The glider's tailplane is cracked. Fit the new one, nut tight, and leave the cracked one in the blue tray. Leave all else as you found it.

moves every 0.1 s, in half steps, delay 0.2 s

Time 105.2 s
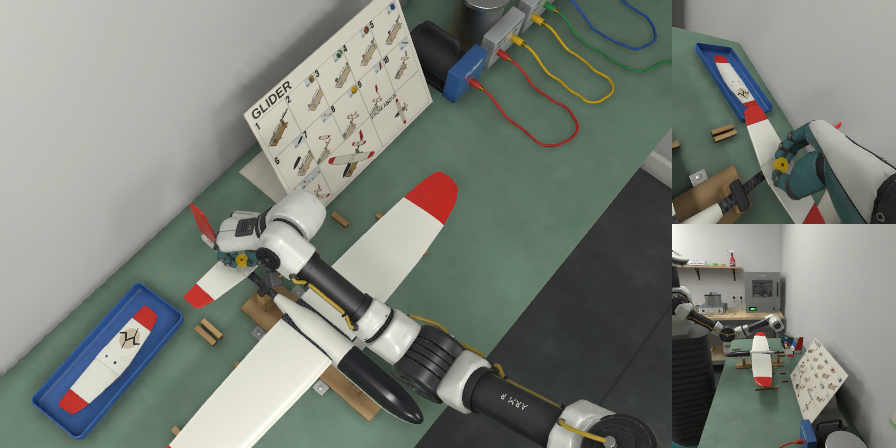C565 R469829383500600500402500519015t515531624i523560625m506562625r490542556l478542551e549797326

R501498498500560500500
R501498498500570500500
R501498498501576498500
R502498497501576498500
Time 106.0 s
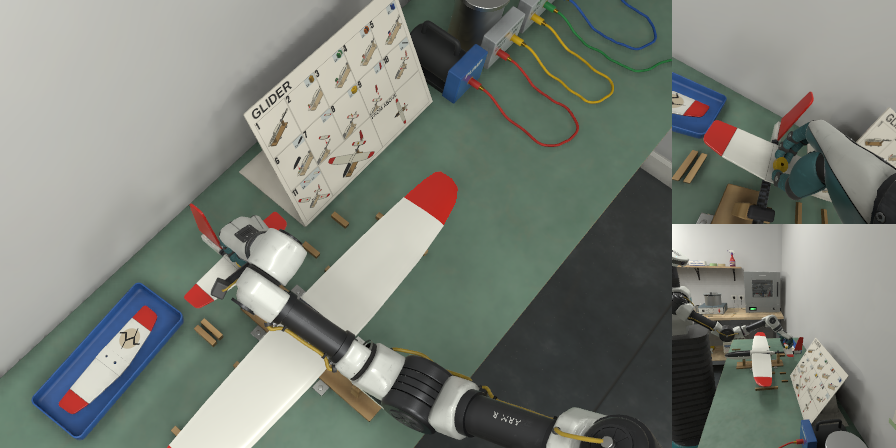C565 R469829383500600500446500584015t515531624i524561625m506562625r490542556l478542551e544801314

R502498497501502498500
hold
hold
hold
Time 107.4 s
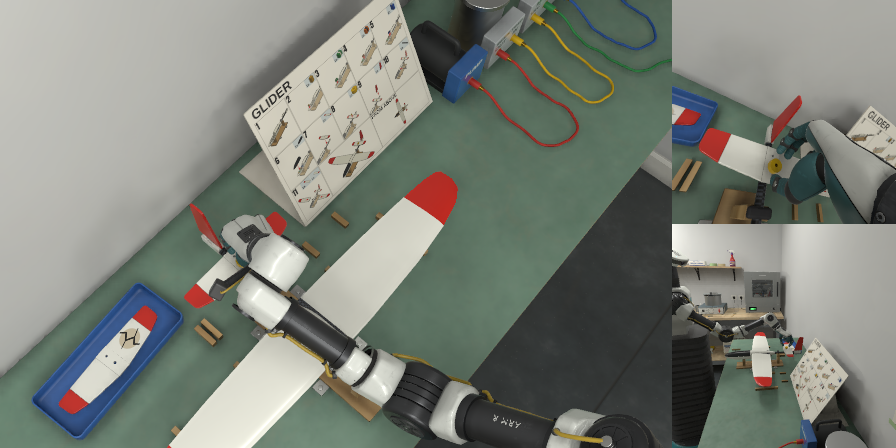C565 R470825382496600505442493581031t515524624i524570625m507570625r490540561l478541555e545802313

R509486492512472512500r500500502l500500502
R507488492509478508500r500500502
Rr500500502
R500496496503494502500r500500502
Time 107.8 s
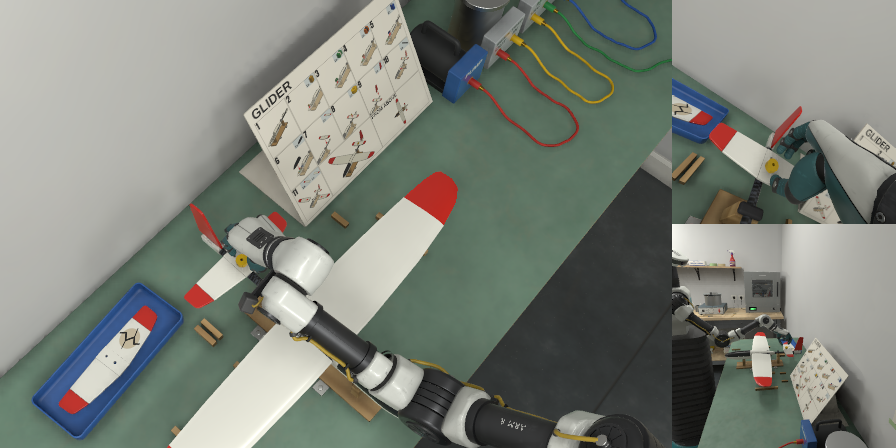C565 R472822381486598512428481567031t515524624i524570625m507570625r490540564l478540558e552810312

R499496497l501500501
hold
Rl501499501
hold
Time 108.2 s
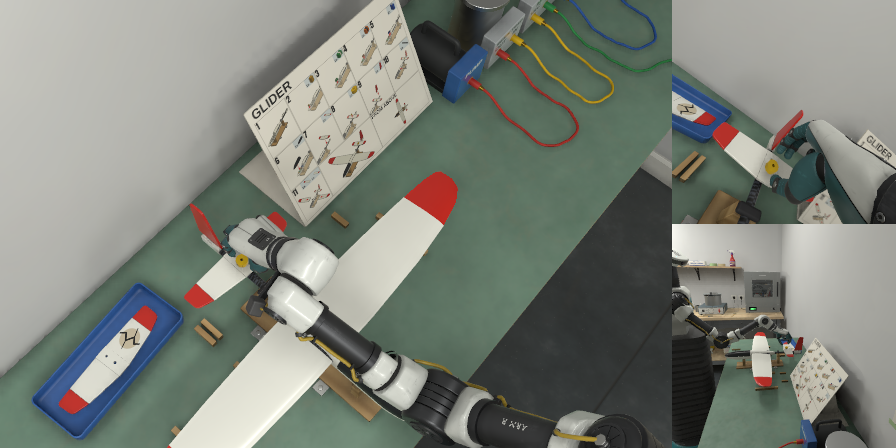C565 R472822381484598514426479564031t515524624i524570625m507570625r490540566l479539560e553811312

hold
R503498499
hold
hold
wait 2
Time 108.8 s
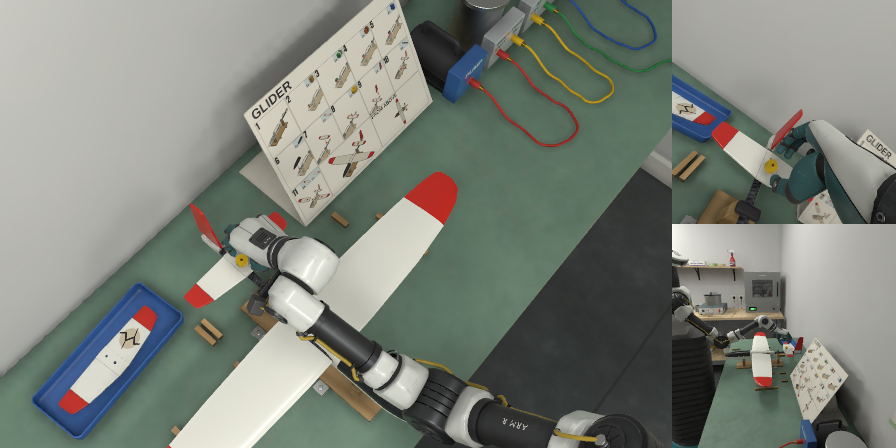C565 R472822381484598514426479564031t515524624i524570625m507570625r490540566l479539560e554811312

Rt515504501i501511501m500505502r500500501
Rt540525493i502534497m500523504r500500517l500499504
Rt550545477i502554486m499556496r496527548l496507529
Rt535559461i502556474m498567482r492579545l487541544
Rt501558456i500535478m498553476r493597514l479577522
Rt491536471i500516486m499522485r497574483l483571497
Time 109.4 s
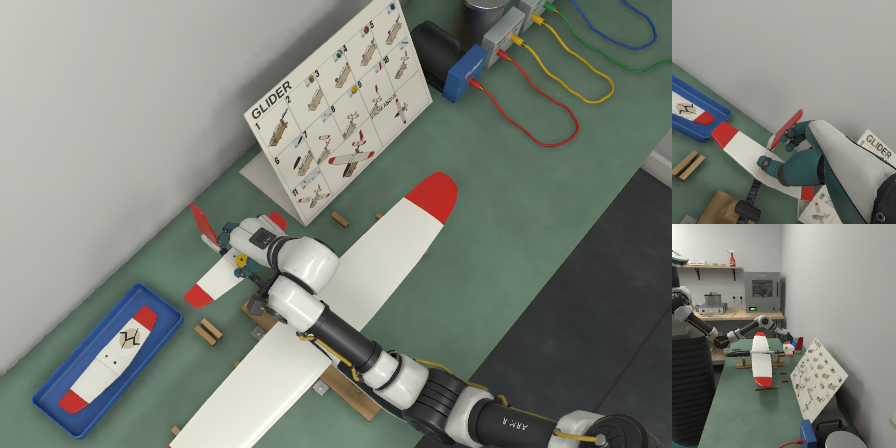C565 R472822381484598514426479564043t564556611i526615618m506612627r488551604l481541580e554811312

Rt489516488i500505496m499508492r500525487l496542483
Rt495501500i497494506m499497502r500504497
Rt496487509i491464525m499461518r501479513l502496503
Rt490473513i490432527m500413506r504429510l507459516
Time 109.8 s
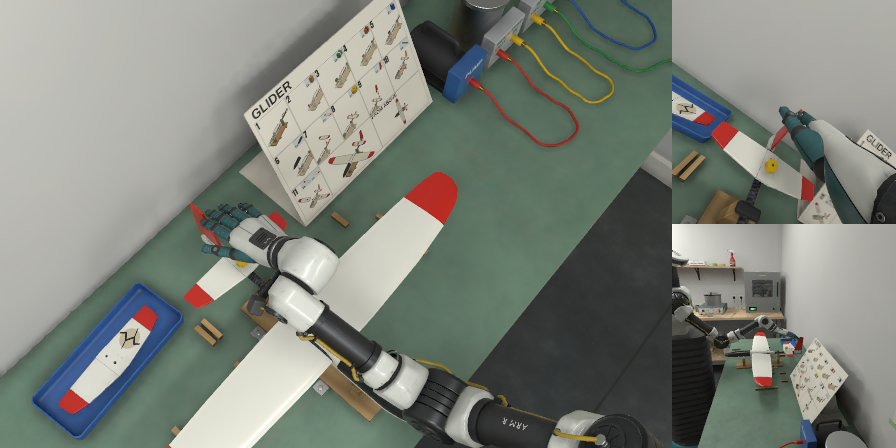C565 R472822381484598514426479564028t561601575i527641600m505648607r483639603l459617591e554811312

Rt479461508i495425516m502407469r507407474l515426496
Rt468457496i500445501m503441450r506432448l515432467
Rt476470494i501475496l504462460
Rt486484496i500495499l504492476
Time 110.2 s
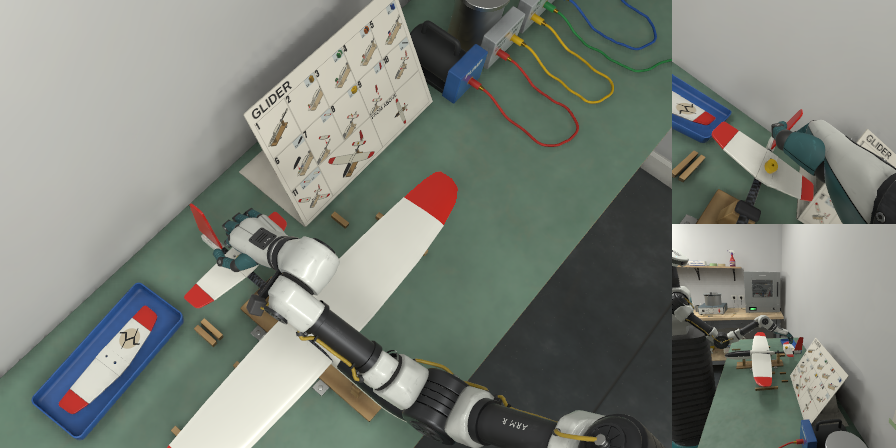C565 R472822381484598514426479564000t547577588i516575629m504562611r487565612l473575603e554811312

Rt494495498i500498499m500500496l504500493
R500496500t498498499r500500499l502501496
R503500511t498498499i500497499l501501496
R504506525t497499499i500501500
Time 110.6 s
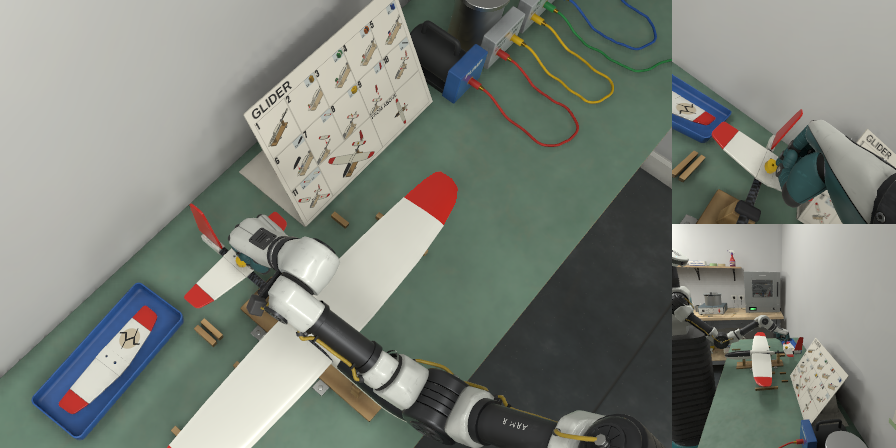C565 R472822381484598514426479564000t524546582i517551625m506544575r490540567l476538563e554811312

R506514534t499500499i500501501l500500499
R506518534499502502500t499500499
R509522517
R511522497500500500500
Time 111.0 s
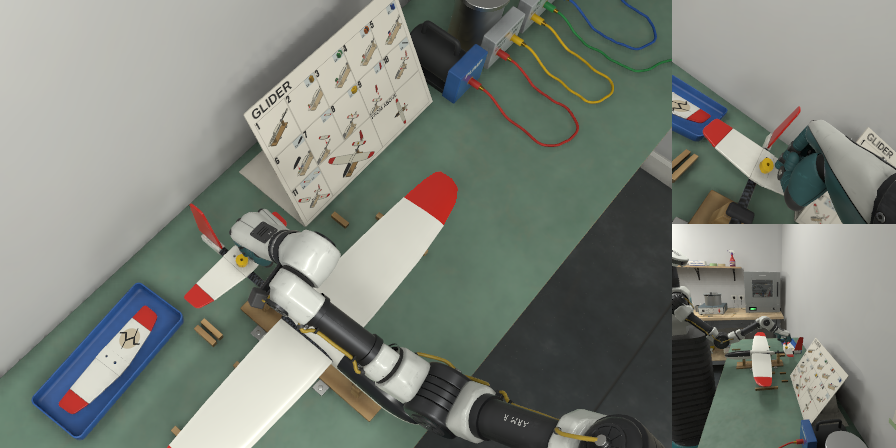C565 R472824386485598514426479564000t522544581i517547624m506544574r490540567l477539559e555810316

R511516477i500499500
R507506467
R501500463i500499500
R491498464
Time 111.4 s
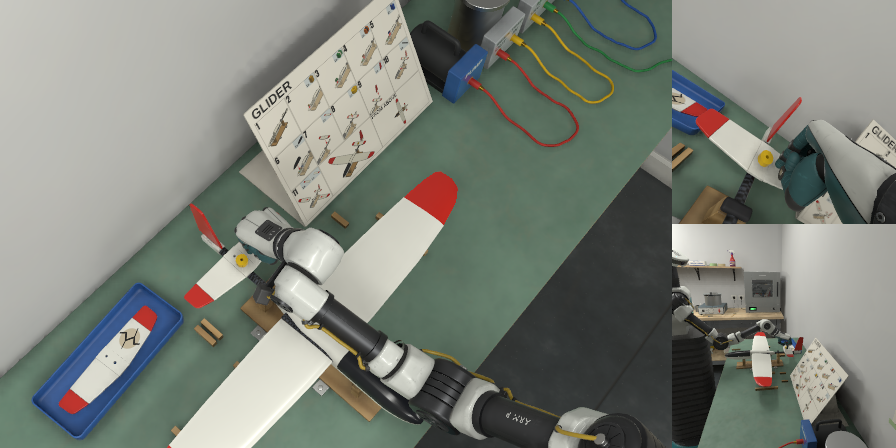C565 R474828387484598513426479564000t521544580i517548625m506544574r490540567l478539560e557812316

R481498468i500501500
R471496474
R468494488
R469496501i499503501
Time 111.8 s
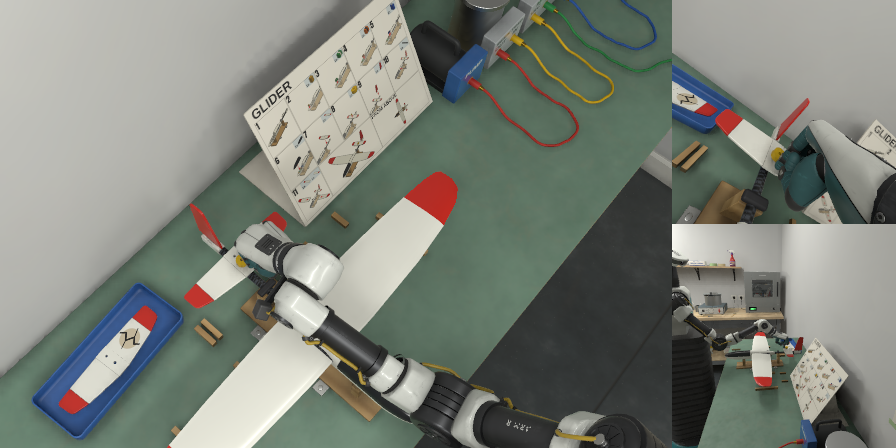C565 R473829381485598513426480564000t521544580i518545624m506544574r490540567l478539560e556814311

R477498512
R483496520i499504501
R496496527
R506496529
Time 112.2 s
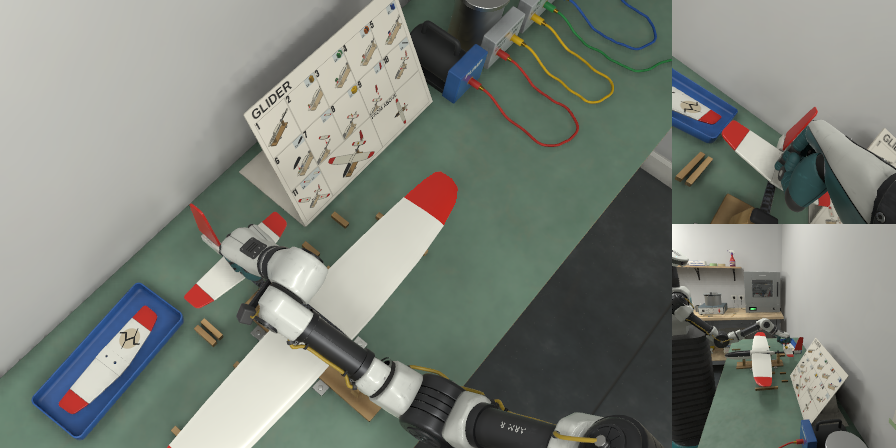C565 R467829381485598513426480564000t521543580i518545624m506544574r490540567l478539560e551809311

R517496526
R528496519i499504501
R534496506i499504501
R534496494i499505501
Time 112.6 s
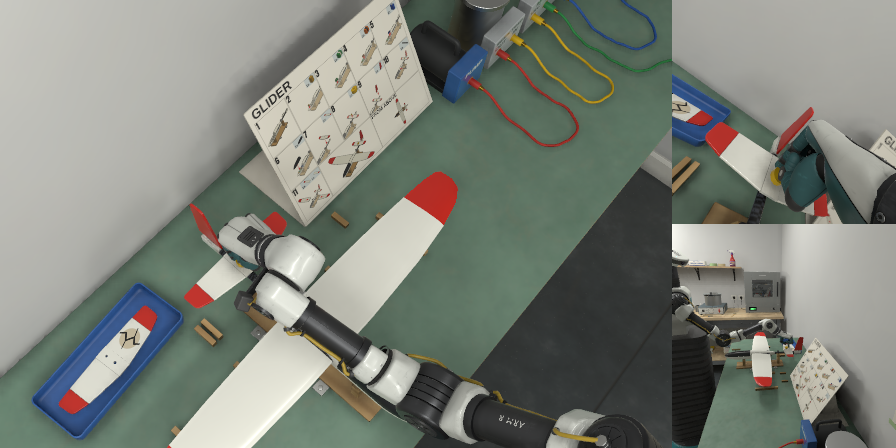C565 R467829386484598513426479564000t521544580i517547624m506544574r490540567l478539560e552808315

R527496481
R521496473
R507498467
R494498466
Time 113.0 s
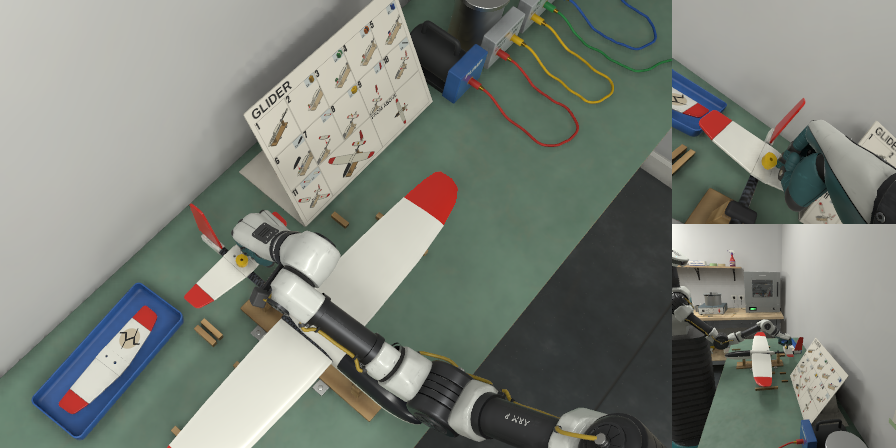C565 R473829386484598514426479564000t521544580i517548625m506544574r490540567l478539560e556811315

R481498468
R469498473i499505501
R466498487i499505502
R468496500
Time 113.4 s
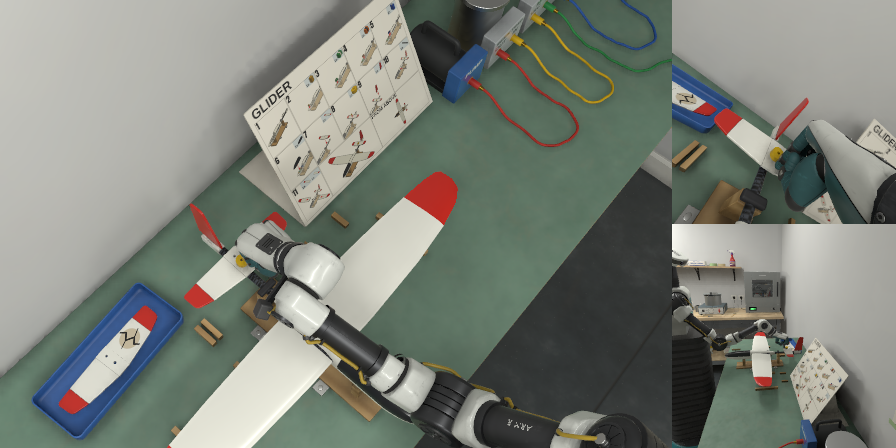C565 R474829381485598514426479564000t521544580i518546624m506544574r490540567l478539560e556814311

R476498514
R484496523i499506501
R496496527i500502500
R504494528i500499500
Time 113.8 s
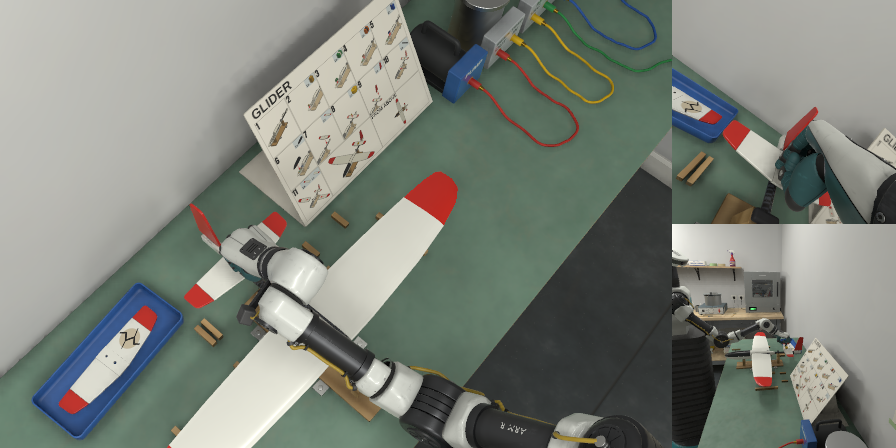C565 R467829380485598513426480564000t521544580i517549625m506544574r490540567l478539560e552810310

R516496523i500500501
R523494516i501496499
R530496504i500497499
R529496494
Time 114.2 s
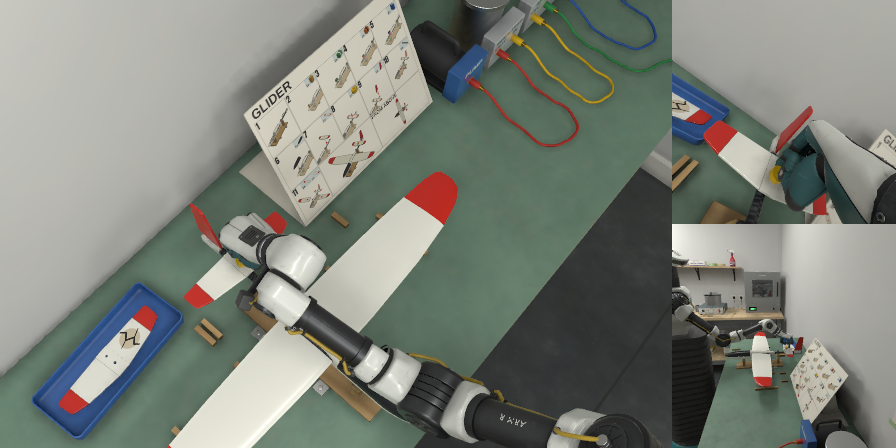C565 R467829386484598513426479564000t521544580i517551625m506544574r490540567l478539560e552808315

R526498483
R520496474
R508496466i500499500
R497496466
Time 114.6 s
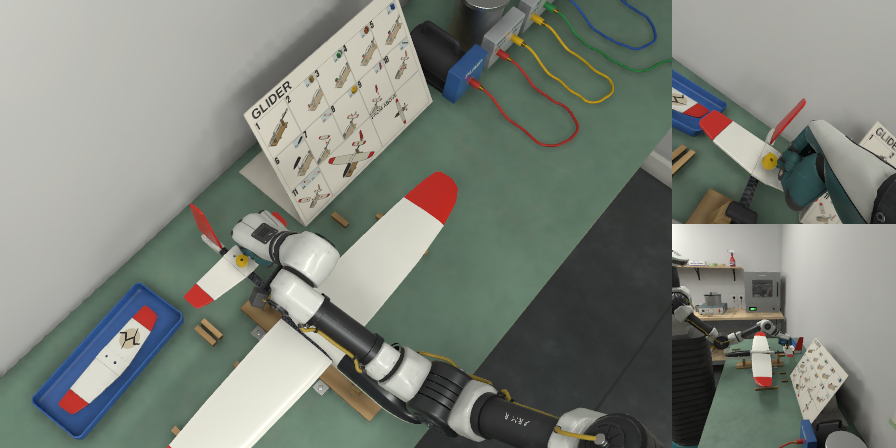C565 R473829386484598514426479564000t521544580i517548625m506544574r490540567l478539560e556811315

R481498468
R471496474
R466496487
R469496501
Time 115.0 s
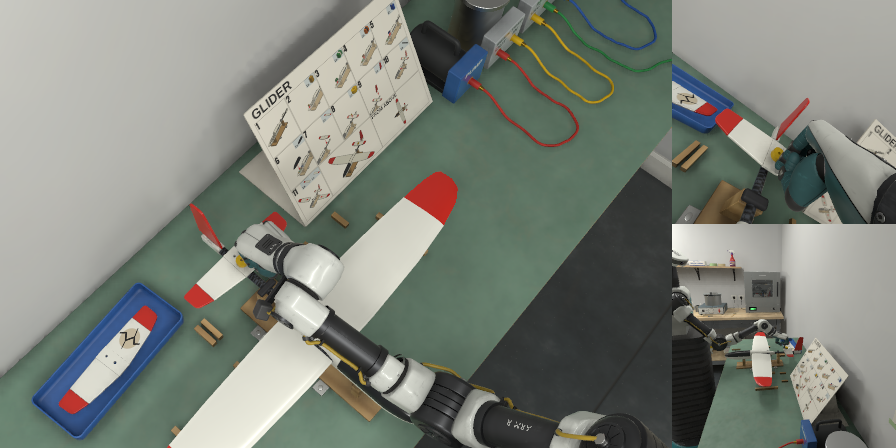C565 R473829381485598514426479564000t521544580i518545624m506544574r490540567l478539560e556814311

R476496514
R484496523
R496496527
R506494529
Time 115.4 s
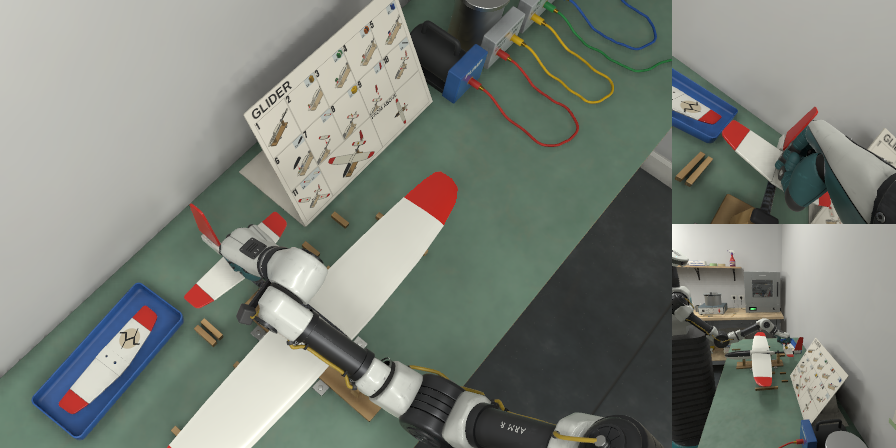C565 R467829380485598513426480564000t521544580i517547624m506544574r490540567l478539560e552810310

R518494524i500502501
R527496518
R532498505
R532496493
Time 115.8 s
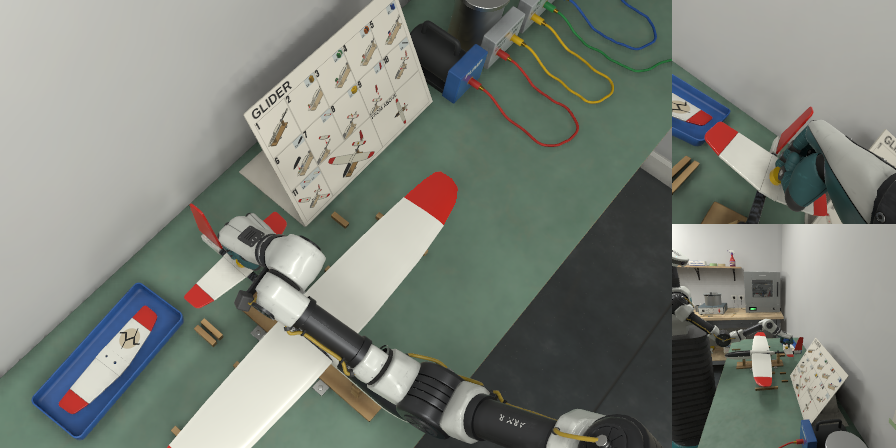C565 R468829386485598513426480564000t521544580i517549625m506544574r490540567l478539560e553809315

R527498481i500499500
R519496476
R509498480
Ri500499500
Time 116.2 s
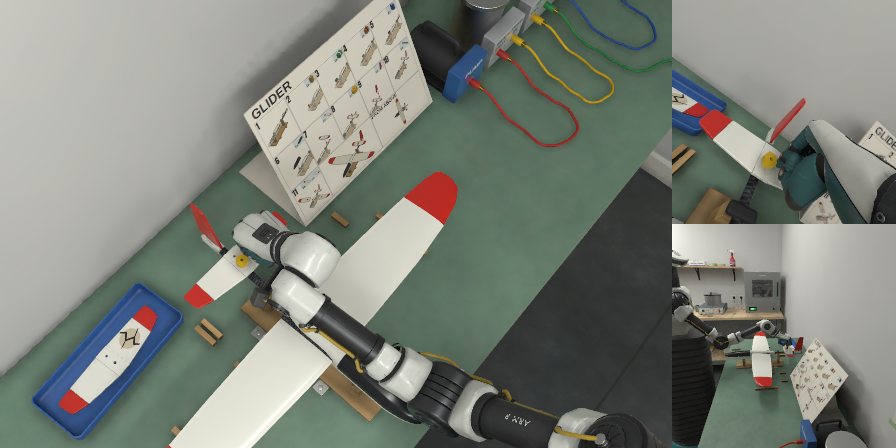C565 R474829385484598514426479564000t521544580i517549625m506544574r490540567l478539560e557813314

hold
hold
R497496485i500499500
R493496473
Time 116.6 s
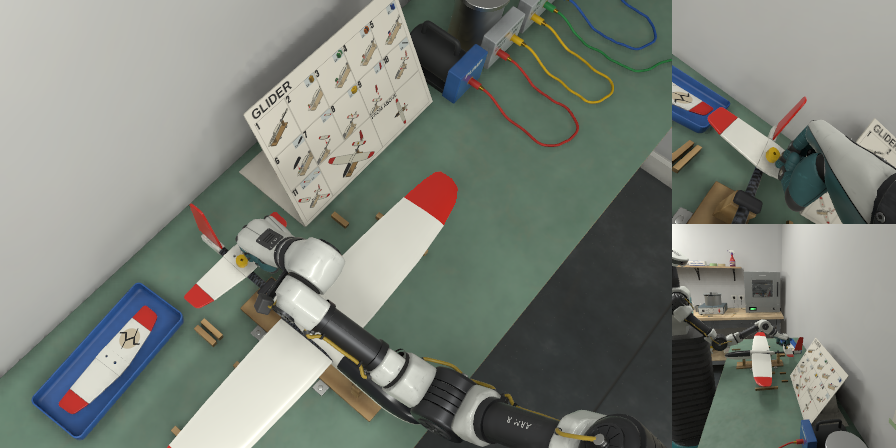C565 R474829384484598514426479564000t521544580i517548625m506544574r490540567l478539560e557813313

R484496468
R474496473
R468494488
R469496501i499503501
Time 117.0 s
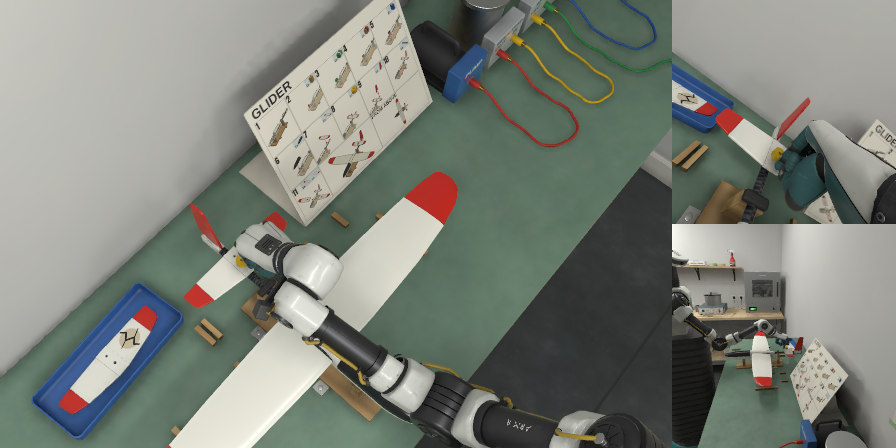C565 R473829380485598513426480564000t521544580i518545624m506544574r490540567l478539560e555813310

R476496514
R485496521
R496494527
R504494528
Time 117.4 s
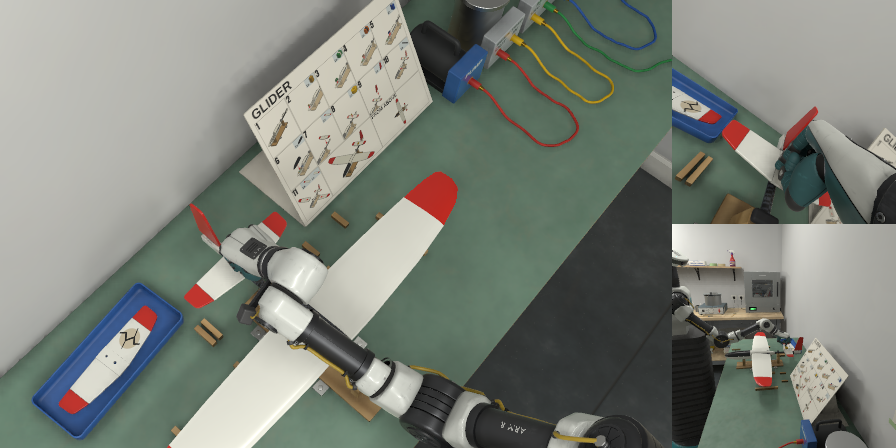C565 R467829380485598513426480564000t521544580i517547624m506544574r490540567l478539560e552810310

R517494526
R527496518
R532498505
R532498493
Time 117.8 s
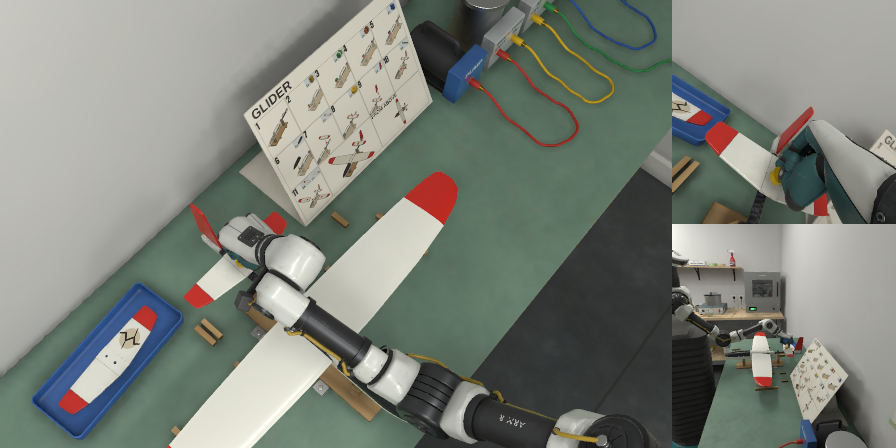C565 R467829386485598513426480564000t521544580i517549625m506544574r490540567l478539560e552808314

R526498483
R518496473
R507496467i500498499
R496496467
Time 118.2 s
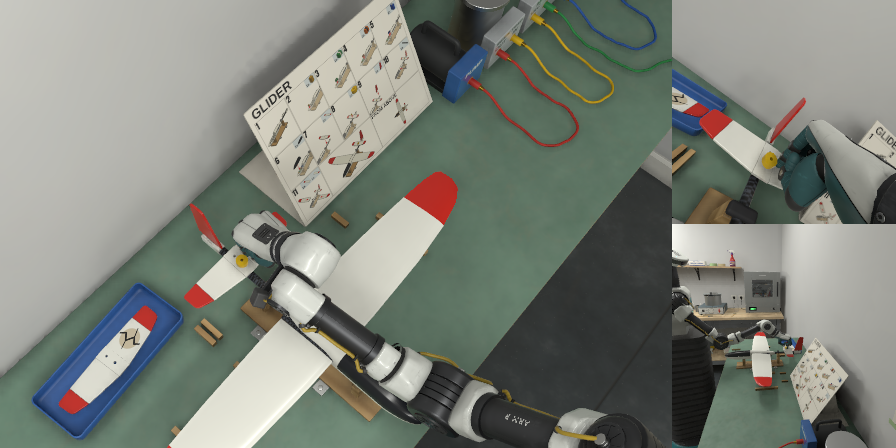C565 R473829386484598514426479564000t521544580i517549625m506544574r490540567l478539560e557812314

R481498468
R471496474i500499500
R467496485
R470496499
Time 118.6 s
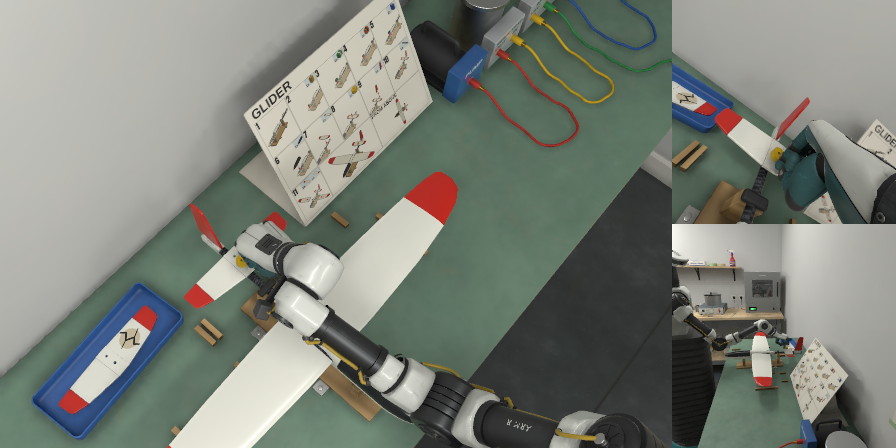C565 R473830381485598514426479564000t521544580i518545623m506544574r490540567l478539560e556814311

R477496512i499504501
R484494523
R496494527
R504494528i500503501
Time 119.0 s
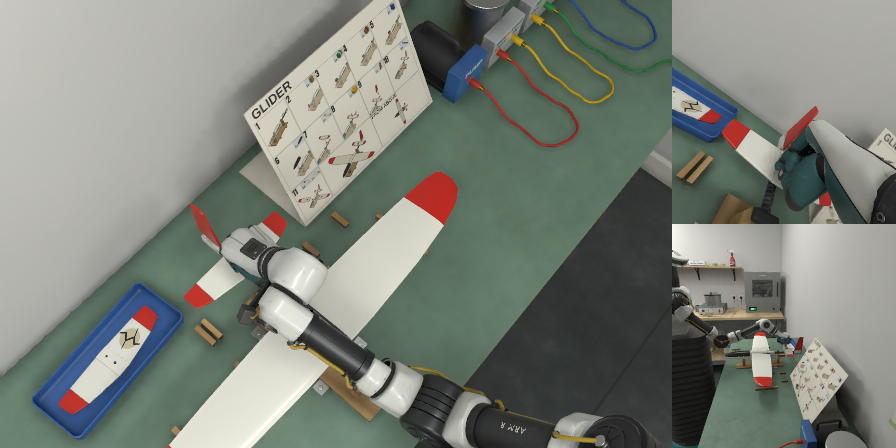C565 R467829381485598513426480564000t521544580i518545624m506544574r490540567l478539560e551810311

R517494526
R527496521i499503501
R535498507i499504501
R534498494
